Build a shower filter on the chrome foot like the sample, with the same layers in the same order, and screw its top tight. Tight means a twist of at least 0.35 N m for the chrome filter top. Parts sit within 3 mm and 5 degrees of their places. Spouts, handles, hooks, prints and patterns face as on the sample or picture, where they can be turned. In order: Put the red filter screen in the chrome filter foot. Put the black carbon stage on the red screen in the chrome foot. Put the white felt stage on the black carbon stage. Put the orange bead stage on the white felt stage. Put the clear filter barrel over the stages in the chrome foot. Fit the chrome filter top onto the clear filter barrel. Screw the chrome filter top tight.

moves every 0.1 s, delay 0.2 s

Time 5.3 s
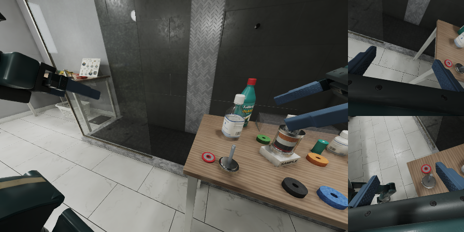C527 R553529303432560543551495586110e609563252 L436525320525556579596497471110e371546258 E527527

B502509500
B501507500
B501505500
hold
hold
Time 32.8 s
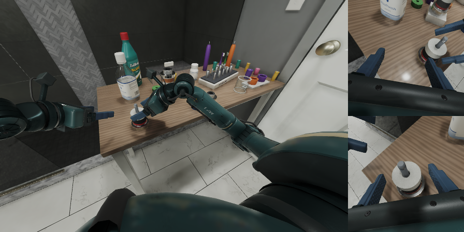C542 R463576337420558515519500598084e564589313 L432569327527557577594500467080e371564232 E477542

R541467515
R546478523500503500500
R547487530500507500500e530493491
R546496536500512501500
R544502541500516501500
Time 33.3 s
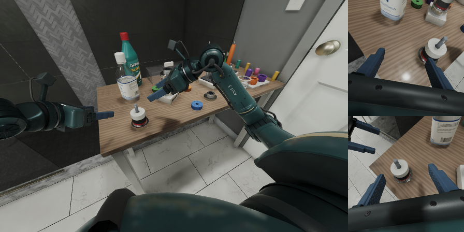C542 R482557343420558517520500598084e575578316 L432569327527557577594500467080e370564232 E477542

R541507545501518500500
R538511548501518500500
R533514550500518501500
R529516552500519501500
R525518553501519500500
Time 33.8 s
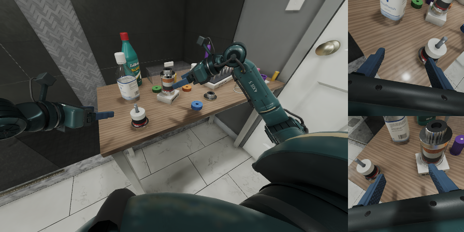C542 R504559364427557538546500589084e589577309 L432569327527557577594500467080e371564232 E477542

R521520554501518500500e490506503
R516522554501518500500e483508507
R511523554501518501500
R506524549501517501500
R502523541501515500500
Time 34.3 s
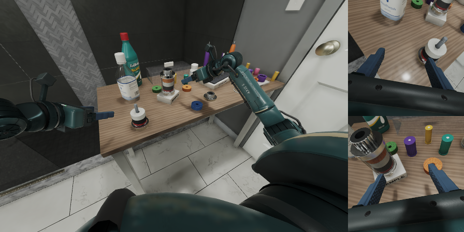C542 R518568392442556560572500569084e586579309 L432569327527557577594500467080e370564232 E477542

R499521529501512500500
R497517518500508500500
R497509508500504500500
hold
R499500500
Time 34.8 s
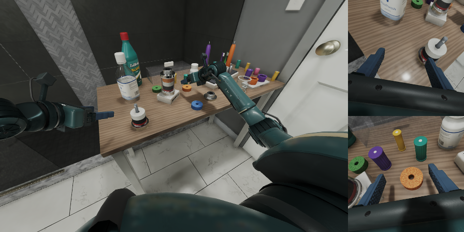C542 R520580411458555572587500550084e577582313 L432569327527557577594500467080e371564232 E477542

hold
R499502500
R500509503
R500518506
R499523508
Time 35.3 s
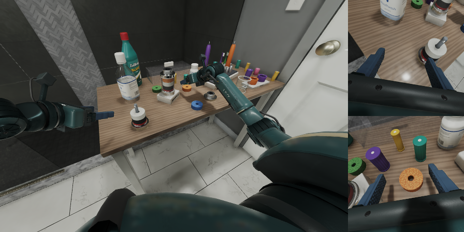C542 R519581412459555573587500549084e576582313 L432569327527557577594500467080e371564232 E477542

R497523508
R496519507
R497514505
R499507502
hold
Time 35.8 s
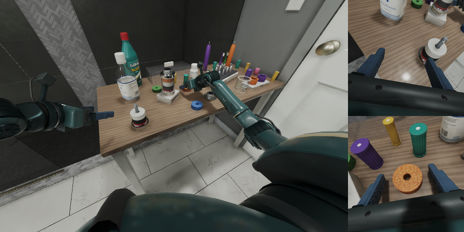C542 R518591415459555573587500549084e574585312 L432569327527557577594500467080e371564232 E477542

hold
hold
R500499500500501500462
hold
hold
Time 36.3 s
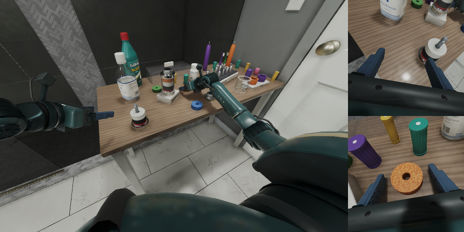C542 R518593416459555573587500549083e573585312 L432569327527557577594500467080e371564232 E477542

hold
hold
hold
R500494499500498500500
R500483496500497500500
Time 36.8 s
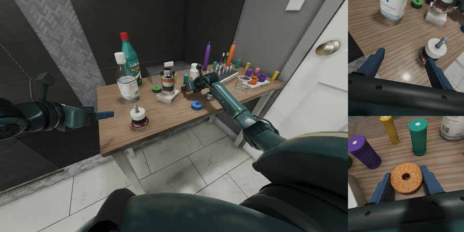C542 R518593416459555573587500548055e573585312 L432569327527557577594500467080e371564232 E477542

R501473485501494500500
R502470469500489501500
R501471457500485500500
R498473451500484500500e527496487
R492477448499484500500
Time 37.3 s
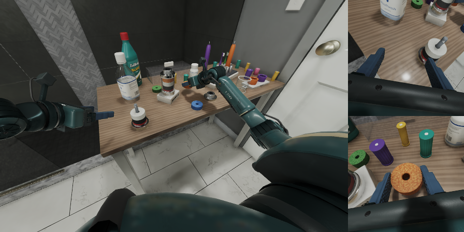C542 R518582407451554568581500559055e578583312 L432569327527557577594500467080e371564232 E477542

R487479448499484500500
R482479449500483500500
R477480450500483501500
R471482452499483501500
R467483455499484500500
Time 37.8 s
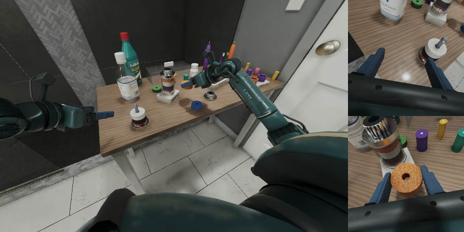C542 R512569381434554551561499579055e590580306 L432569327527557577594500467080e370564232 E477542

R462484458500484500500
R458486461500484500500
R457490465500484500500
R458494470500485500500e470504514
R463498476500488501500e472505511
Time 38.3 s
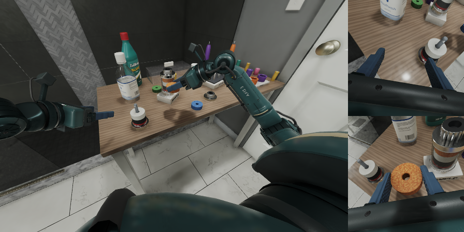C542 R492561358422554530536500593055e585579310 L432569327527557577594500467080e371564232 E477542

R471502482500491501500e478505507
R482503489500494500500
hold
hold
R500500500
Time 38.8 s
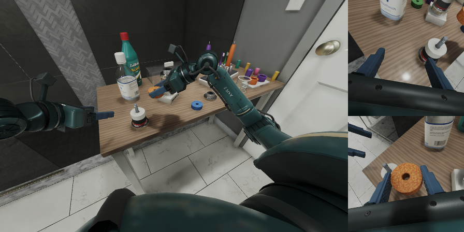C542 R477562349418554516519500598055e573581315 L432569327527557577594500467080e371564232 E477542

hold
R494499497
R485497491
R475496485
R469496481
R469499481
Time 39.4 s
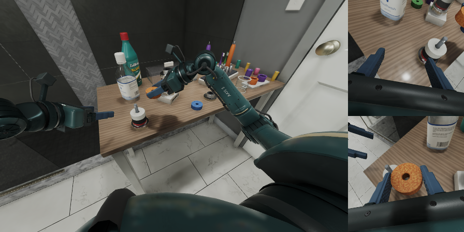C542 R474561347418554516519500598055e571581316 L432569327527557577594500467080e370564232 E477542

R473502483
R481505488
R489508493
R495509497
R498509499
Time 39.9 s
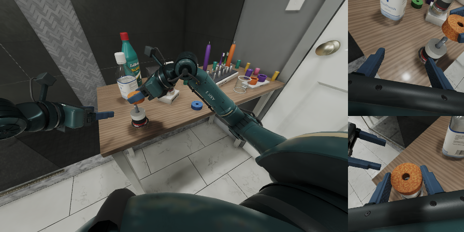C542 R460561339418554516519500598055e560581319 L432569327527557577594500467080e371564232 E477542

R500509500
R501510500
R501513500
R500519500
R500521500
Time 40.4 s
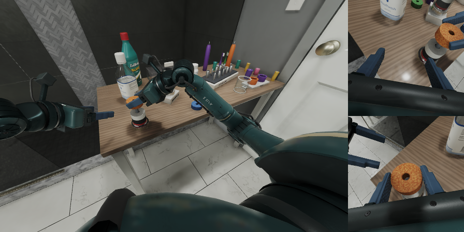C542 R459566338418554516519500598055e560584317 L432569327527557577594500467080e371564232 E477542

R500517500
R500510500
hold
hold
R500501500500500500525
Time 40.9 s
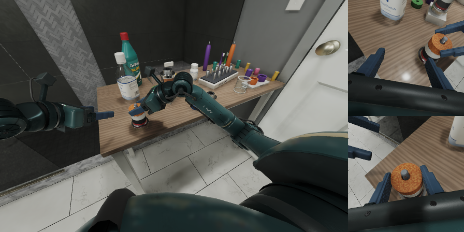C542 R459575338418554516519500598055e563588314 L432569327527557577594500467080e371564232 E477542

hold
hold
hold
hold
hold
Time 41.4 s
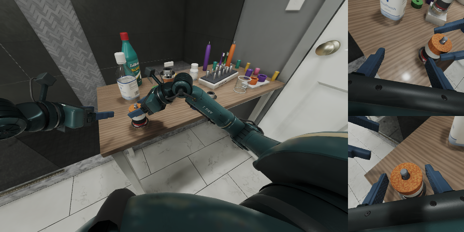C542 R459575338418554516519500598077e563588314 L432569327527557577594500467080e371564232 E477542

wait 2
R509491499500500500518
R521482498
R535480502e524492498
R544483508
R550488513
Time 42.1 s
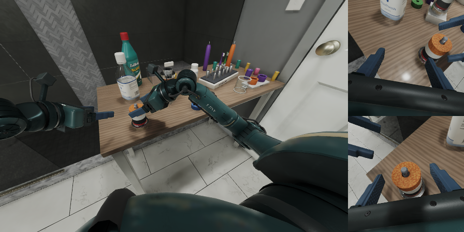C542 R463571338418554516519500598094e566587314 L432569327527557577594500467080e371564232 E477542

R552491516
R552494519
R552496520
R552497520e532492481
R552498521500501500500e527493481
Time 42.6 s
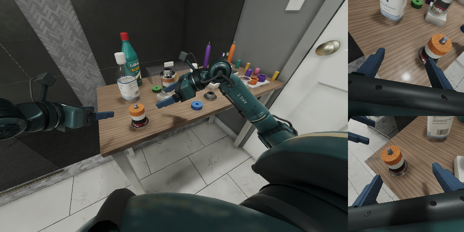C542 R489565344418554516519500598098e586581308 L432569327527557577594500467080e370564232 E477542

R552499522500505500500e525493480
R552499523500509500500
R552499524499514500500
R552499525499517500500
R552500525500519499500e514500479
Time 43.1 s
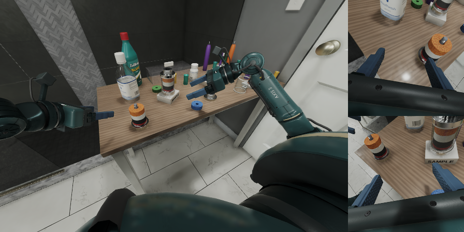C542 R516563355418554521525500597098e601577297 L432569327527557577594500467080e370564232 E477542

R552501525500520499500e508505482
R553501525500520500500
R553501526499520500500
R553502526499520500500
R553502526500520499500
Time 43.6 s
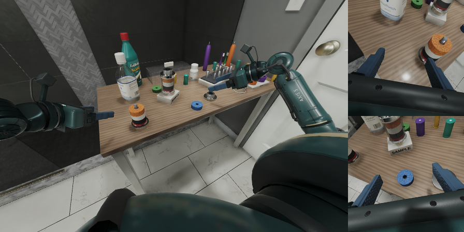C542 R544563367430554546555500584098e608578287 L432569327527557577594500467080e371564232 E477542

R553503526500520499500
R553503526500520500500
R553503526500520500500
R553504526500520499500
R552506527500519499500
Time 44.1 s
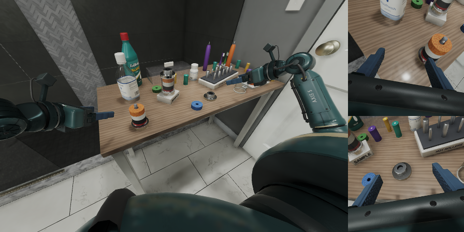C542 R572563380450554568581500559098e610578283 L432569327527557577594500467080e371564232 E477542

R550507528500519500500
R544509527500518500500
R537510524500516500500e499494508
R524511520500512499500
R513511516500508499500
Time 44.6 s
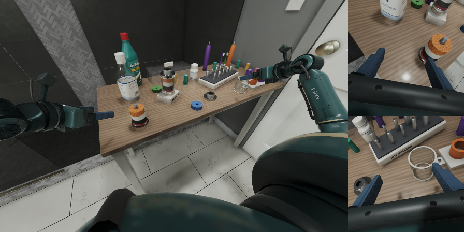C542 R598566394476554580596500529098e611574284 L432569327527557577594500467080e370564232 E477542

R505507509
hold
hold
hold
R499500500500501500500
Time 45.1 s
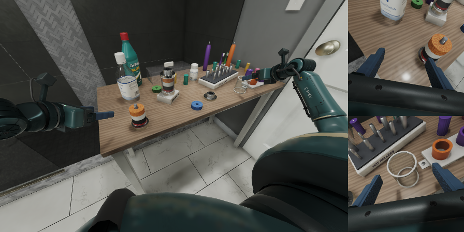C542 R606570401486554583599500517098e611572287 L432569327527557577594500467080e371564232 E477542

R498501501
R495506506
R491511512
R491517517
R492521519
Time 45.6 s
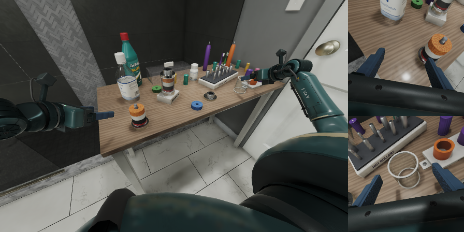C542 R604572402487555583599500516098e610572287 L432569327527557577594500467080e371564232 E477542

R494522519
R496518516
R497514512
R498510508
R499506505
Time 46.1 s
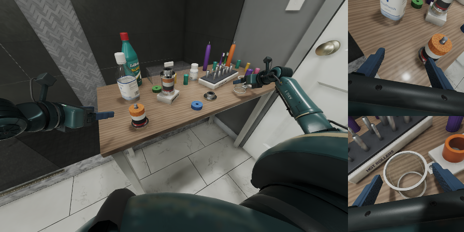C542 R601582411487555583599500515098e606573294 L432569327527557577594500467080e371564232 E477542

R500501502
hold
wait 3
R500500500500500500465
hold
hold
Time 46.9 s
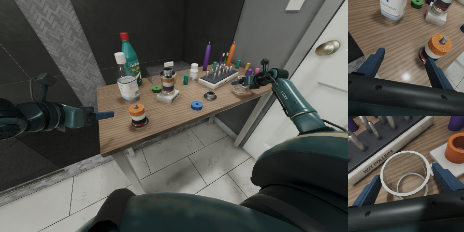C542 R601584413487554583599500515098e604574295 L432569327527557577594500467080e371564232 E477542

hold
hold
hold
R498494498500499500500
R494483496500497500492
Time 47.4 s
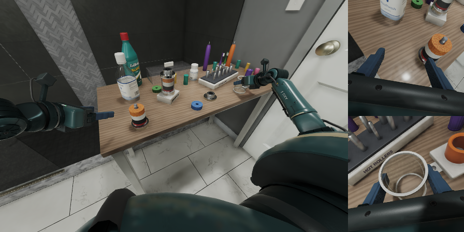C542 R601584413487554583599500515070e604574295 L432569327527557577594500467080e371564232 E477542

R483474490500494500500
R468474481500490500500
R456478474500488501500e507500491
R451482471500487501500
R449484471500486500500
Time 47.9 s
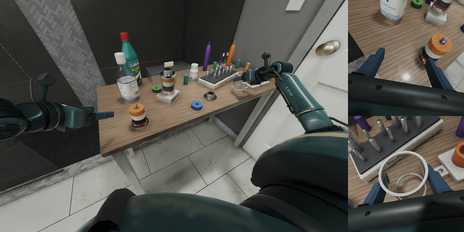C542 R594575409480554582597500524070e607572294 L432569327527557577594500467080e371564232 E477542

R449485470500486500500
R448486470500486501500
R448488470500486501500
R448488470500486500500e497502503
R448489469500486500500
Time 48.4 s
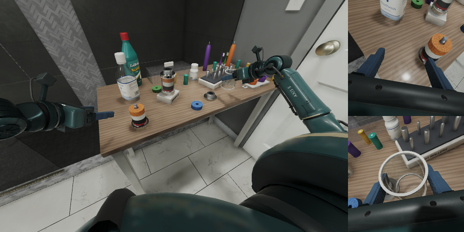C542 R567567394461554575589500546070e609572290 L432569327527557577594500467080e371564232 E477542

R448488469500486500500
R448490469499486500500
R449489470500486500500
R449490470500486501500
R448490470500486501500
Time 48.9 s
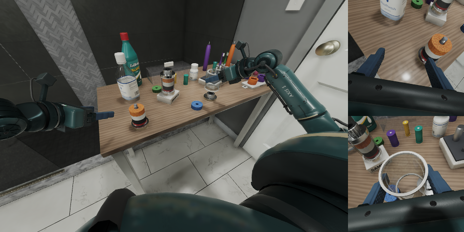C542 R540561378445555563575500566070e607572293 L432569327527557577594500467080e371564232 E477542

R447490469500486501500
R448491469500487500500
R448492469500487500500e470508525
R448492470500486500500
R448492470500486500500
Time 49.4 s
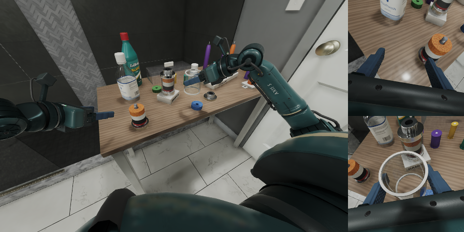C542 R512557362431555547557500582070e600572302 L432569327527557577594500467080e371564232 E477542

R449493470500486500500
R448494471500487500500
R449496473500487501500
R452498476500488501500
R459500481500489500500
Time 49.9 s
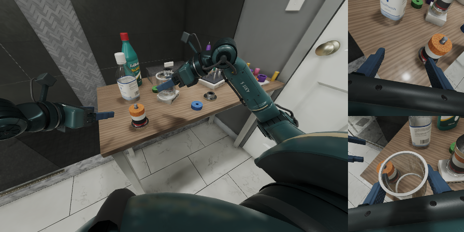C542 R485553347422555529535500594070e580574316 L432569327527557577594500467080e371565232 E477542

R467502487500492500500
R479503493500495500500
R491501497
hold
hold
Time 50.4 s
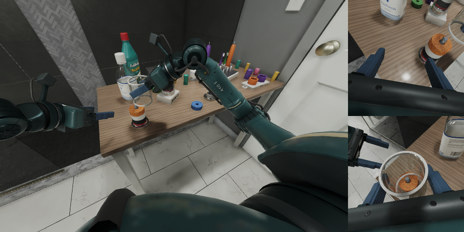C542 R465554338418555515519501598070e564575321 L432569327527557577594500467080e371565232 E477542

hold
hold
R490501500
R481503500
R481508500
R489513500
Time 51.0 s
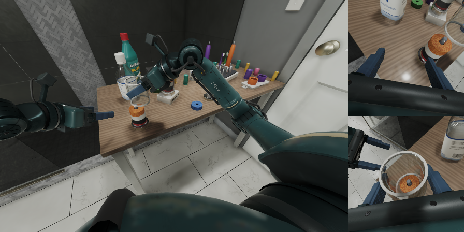C542 R462554338418555515518501598070e562575322 L432569327527557577594500467080e370565232 E477542

R496514500
R499511500
R500508500
R500508500
R500512500
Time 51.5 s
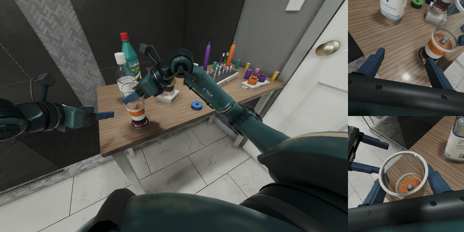C542 R458560338418555515518501598070e559577321 L432569327527557577594500467080e371565232 E477542

R501518500
R501526500e507517490
R500531500
R500531500
R500526500
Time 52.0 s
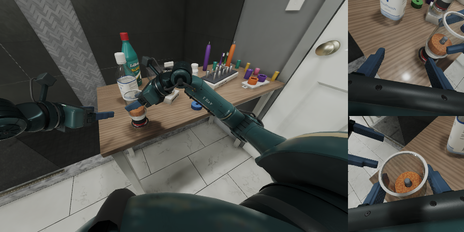C542 R458569338418555515518500598070e562582318 L432569327527557577594500467080e371564232 E477542

R500520500
R500514500
R500507500
hold
hold
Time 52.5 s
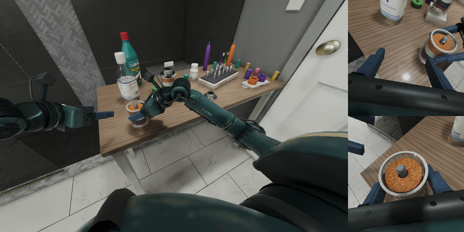C542 R458580338418555515518500598070e565588313 L432569327527557577594500467080e371564232 E477542

R500499500500500501524
hold
hold
hold
hold
hold
